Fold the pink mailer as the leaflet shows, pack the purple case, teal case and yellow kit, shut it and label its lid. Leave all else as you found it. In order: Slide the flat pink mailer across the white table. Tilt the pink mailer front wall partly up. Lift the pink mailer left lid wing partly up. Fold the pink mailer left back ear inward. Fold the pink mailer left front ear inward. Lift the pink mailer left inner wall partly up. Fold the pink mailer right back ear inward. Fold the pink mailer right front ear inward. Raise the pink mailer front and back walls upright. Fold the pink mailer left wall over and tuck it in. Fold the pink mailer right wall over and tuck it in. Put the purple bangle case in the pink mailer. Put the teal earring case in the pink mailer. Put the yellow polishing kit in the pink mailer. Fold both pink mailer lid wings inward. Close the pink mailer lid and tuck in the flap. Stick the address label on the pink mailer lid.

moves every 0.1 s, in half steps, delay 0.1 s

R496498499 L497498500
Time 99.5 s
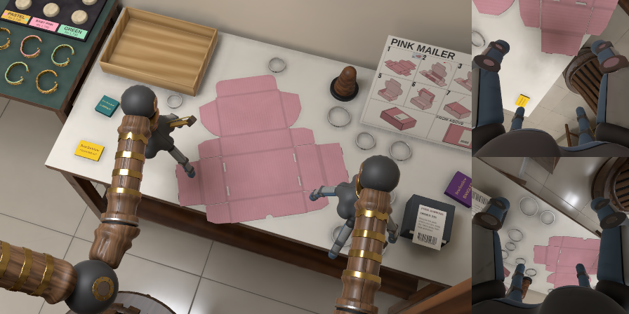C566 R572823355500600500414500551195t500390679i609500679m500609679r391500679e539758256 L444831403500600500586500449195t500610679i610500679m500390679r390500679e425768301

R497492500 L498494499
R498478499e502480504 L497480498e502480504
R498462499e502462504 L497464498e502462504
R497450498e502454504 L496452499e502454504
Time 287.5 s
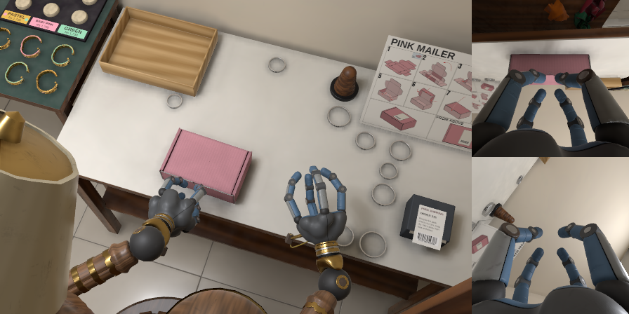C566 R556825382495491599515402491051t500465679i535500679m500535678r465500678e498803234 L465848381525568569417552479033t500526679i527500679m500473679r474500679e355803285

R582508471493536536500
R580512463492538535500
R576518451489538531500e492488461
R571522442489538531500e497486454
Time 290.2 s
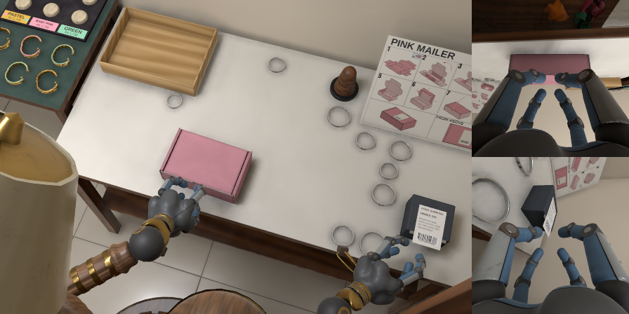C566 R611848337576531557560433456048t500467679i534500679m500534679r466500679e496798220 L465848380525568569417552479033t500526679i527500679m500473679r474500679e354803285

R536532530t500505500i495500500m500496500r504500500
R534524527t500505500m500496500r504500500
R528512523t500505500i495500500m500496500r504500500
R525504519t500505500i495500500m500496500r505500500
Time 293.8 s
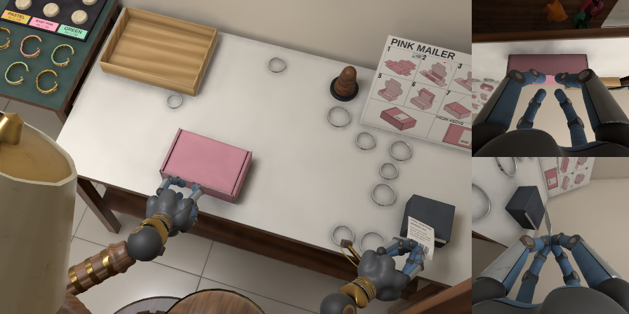C566 R604832338576531557560433456002t500491679i511501679m500513678r489502679e495792211 L458848383525568569417551479033t500526679i527500679m500473679r474500679e346803287

B501555500
B501559500
Rt499510495i486497492m500490495 B501558500
B500553499
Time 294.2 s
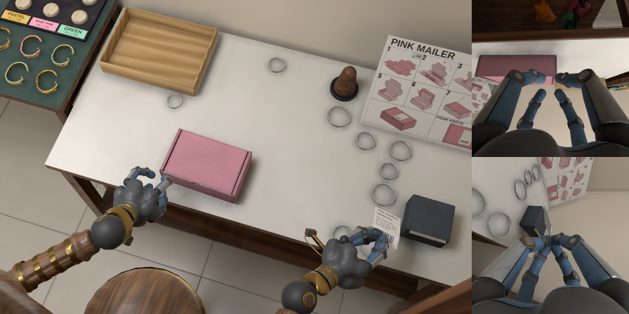C566 R579831346576531557560433456002t500491679i511501679m500513679r489502679e471792219 L433848391525568569417552479033t500526679i527500679m500473679r474500679e322803295

B500544499
B500532500
B500517500
hold
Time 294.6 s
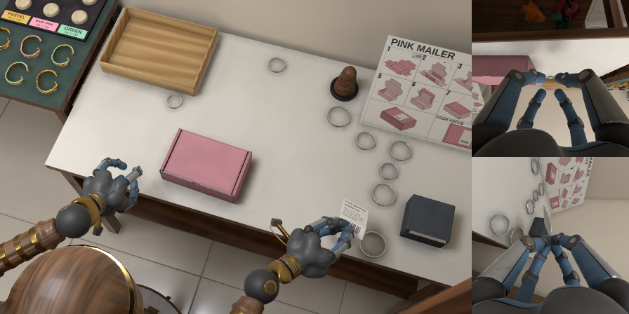C566 R564830350576531557559433456002t500491680i511501679m500513679r489502679e457792223 L418848395526568569417552480033t500526679i527500679m500473679r474500679e309803300

hold
hold
Rt499510494i485497491m501490495
L493500501500500500500
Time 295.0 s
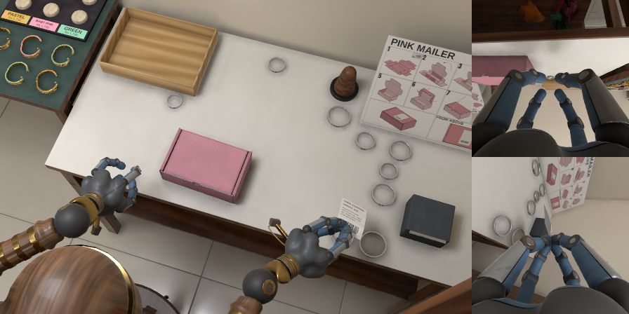C566 R567832349576531557560433456002t500491680i511501679m500513679r489502679e457792223 L421848395525568569417551480033t500526679i527500679m500473679r474500679e309803300

hold
hold
Rt499510494m501491495
Rt499510494
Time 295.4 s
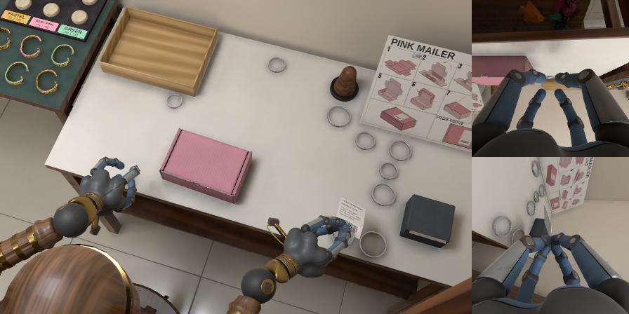C566 R565831350576531557560433456002t500491679i511501679m500513679r489502679e457792223 L419848395525568569417552480033t500526679i527500679m500473679r474500679e309803300

Rt499510494 L499498498
R482496506500500497500t499510494 L507496505498506504500
R449492525501500492500t499510494m501492496 L526490517497520512500
R422490543497498490500t499510494 L541484526496530518500
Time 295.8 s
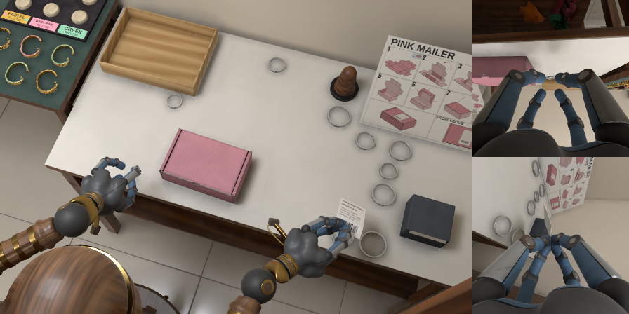C566 R563831351577530557559432456002t500491679i511501679m500513679r489502679e453793224 L421847396526569567415549483033t500526679i527500679m500473679r474500679e312804302

R416490551485498494500t499510494 L546482530496532521500
R418492552478496497500t499510494e510506513 L548484528495534522500
R418494551476496499500t498510494 L551484529493534521500
R417496550482496499500t498510494 L548482529493532521500
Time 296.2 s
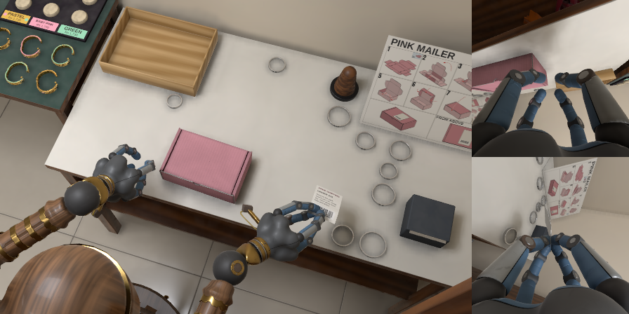C566 R543829363577534555557424468002t500491679i511501679m500513679r489502679e452795228 L434844403530577556406532507033t500526679i527500679m500473679r474500679e324806310

R415496547487496500500t498510495 L546480530495532522500
R414500542493498501500t498510495 L545482528495534522500
R413502541499500498500t498510495 L545482528495534522500
R413504541505500496500t498510494 L548482529495532519500
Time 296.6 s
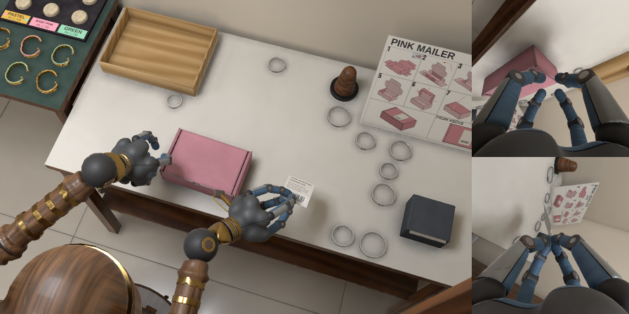C566 R525830373576537554556422473002t500491680i511501679m500513679r489502679e451798233 L444841409529584545406517530033t500526679i527500679m500473679r474500679e341806319

R411506539509498495500t498510494 L549482527495532519500
R410506540512498496500t498510494i484497491 L548482529495534522500
R410506540511500494500t498510494 L546482530495534522500
R411506542511500494500t498510494e502514539 L548482529496532521500
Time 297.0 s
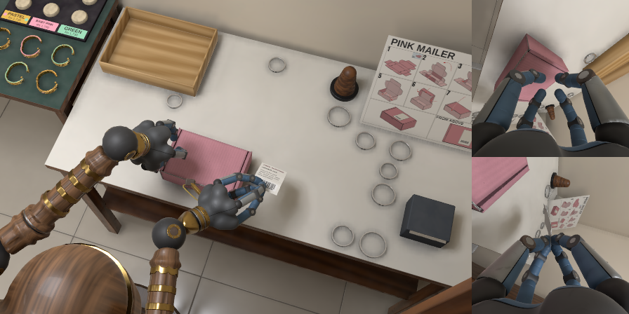C566 R505831382577530556554422468002t500491679i511501679m500513679r489502679e449800239 L455838415525590534415504552033t500526679i527500679m500473679r474500679e358803330

R411506545506498495500t498510494 L547482527496532521500
R410504548t498510494 L547482527495532522500
R412500549499498498500t498510494 L548482529493532521500
R413504551496496498500t498510494 L549480527495532519500
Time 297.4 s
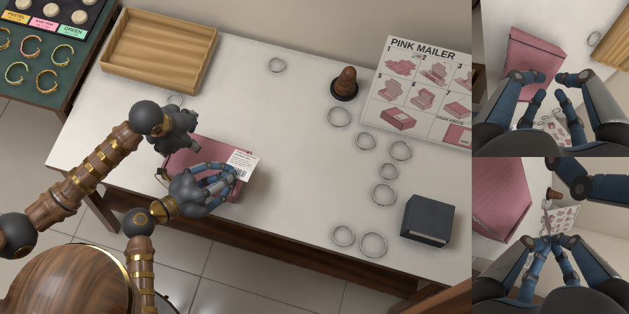C566 R489832391577526558552422466002t500491679i511501679m500513679r489502679e449803250 L465835420518595526428494569033t500526679i527500679m500473679r474500679e375795341

R420518547493496498500t498510494 L549482527496534521500
R440522534494498499500t498510494 L548482526496534521500
R471510518t498510494 L548482526495532519500
R492500503t498510494 L539484520495526517500
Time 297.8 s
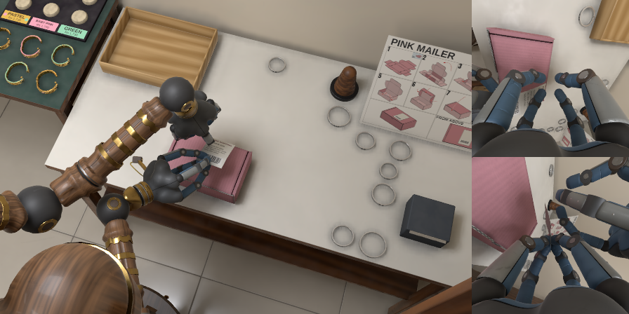C566 R474835401577527558551420469002t500491679i511501679m500513679r489502679e447805260 L477831427507598518453487587033t500526679i527500679m500473679r474500679e390783353

Rt498510495 L517490509
Rt498510495
Rt498510495 L495498497502500499500
Rt498510494
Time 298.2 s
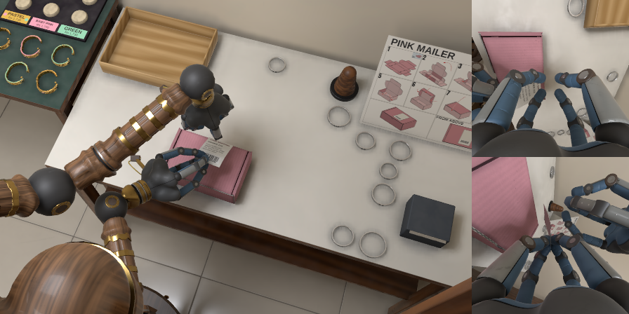C566 R474835401577527558552420470002t500491680i511501679m500513679r489502679e448805260 L479830429504598517458486590033t500526679i527500679m500473679r474500679e393779356

Rt498510494
Rt498510494
R499500498t498510494
R499500498t498510494
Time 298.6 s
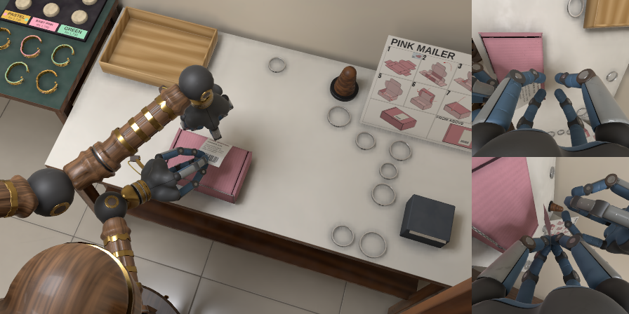C566 R474835401577528558552420470002t500491679i511501679m500513679r489502679e448805260 L480830429504598517458486590033t500526679i527500679m500473679r474500679e393779356

Rt498510494
Rt498510494
Rt498510494
R497502500t498510494 L499502498
R494518499t498510494 L509524485496500501500
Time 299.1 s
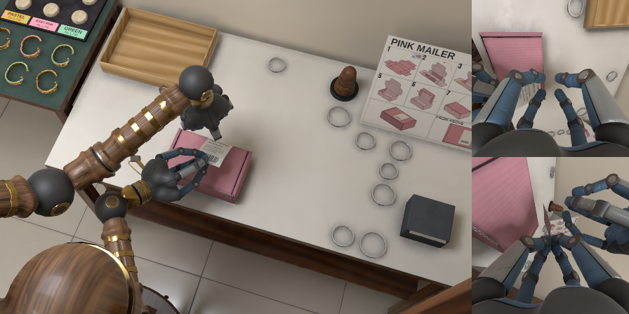C566 R474836401577528558552420470002t500491679i511501679m500513679r489502679e448805260 L480831429504598517458486590033t500526679i527500679m500473679r474500679e393779356

R494538499500498500500t498510495 L519552470492500503500
R493544498t498510495 L524566463492500503500
R495542494t498510495 L521566466493500501500e521490491
R493536491t498510494 L511556476
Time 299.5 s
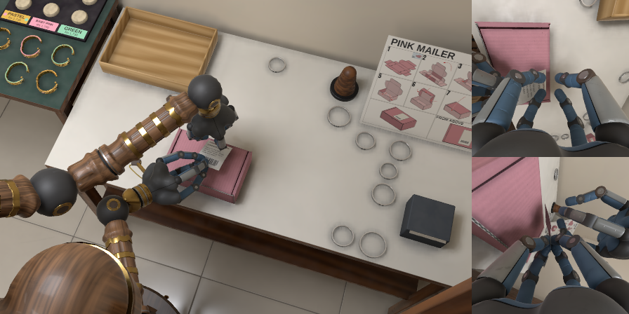C566 R473844401576527559552420470002t500491680i511501679m500513679r489502679e447805261 L484842423502599512458490590033t500526679i527500679m500473679r474500679e397777355

R492528486t498510494 L502546486499500498500
R491514489t498510494 L496534495500500500500
R496504495t498510494 L498524497
R499502498t498510494 L498520497
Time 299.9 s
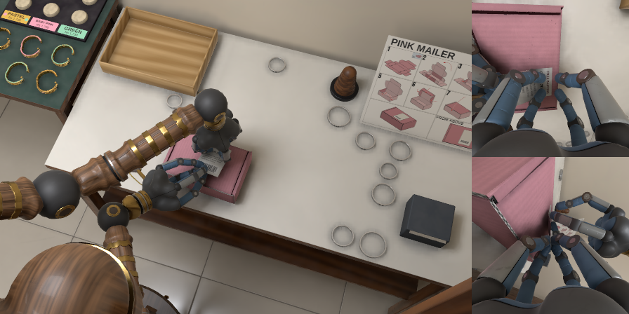C566 R472849399576528559552420470002t500491679i511501679m500513679r489502679e447805260 L485852420502599511458491590033t500526679i527500679m500473679r474500679e398777354

Rt498510494 L496520498
Rt498510494 L497522500
Rt498510494 L496520501i501498501
Rt498510494 Li502497502m500497503
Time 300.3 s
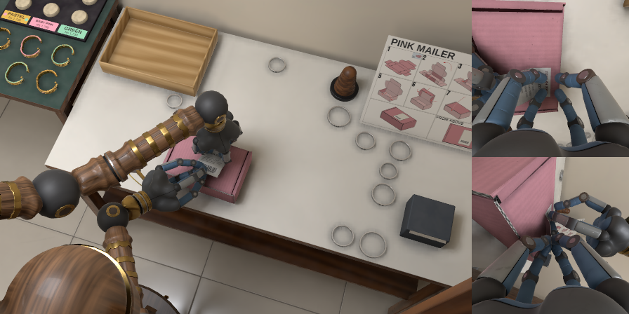C566 R472849399576528559553420470002t500491679i511501679m500513679r489502679e447805260 L486853420502599510459492591031t500526679i525502677m500476677r474500679e398776355

Rt498510494 Li503497502m500496503
Rt500501500i502500500m500502500r501500500 Li503496503m500495504
Rt499500500r501500500 Li504496503
Ri502500500m500502500r501500500 Lm500494504
